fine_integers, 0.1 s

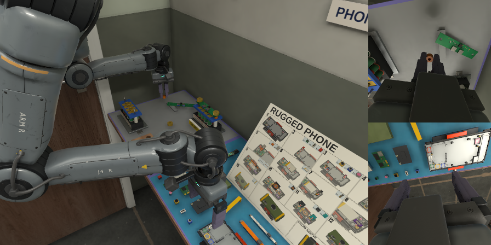R 240 -330 926, 0 0 -100, 0 -100 0, 94. L 442 303 885, 0 -1 -100, 94 -33 1, 15. Base. Camera 0 -640 1497, 40 69 -60, 86 -51 -2
23972,-32994,92557,-31407,0,7,9400,44175,30328,88451,25544,18175,-5,1496,0,0,0

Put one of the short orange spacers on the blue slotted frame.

23997,-33008,92543,-31416,-1,-2,9400,39990,32418,90051,24794,19324,28,1243,5,-1,-3
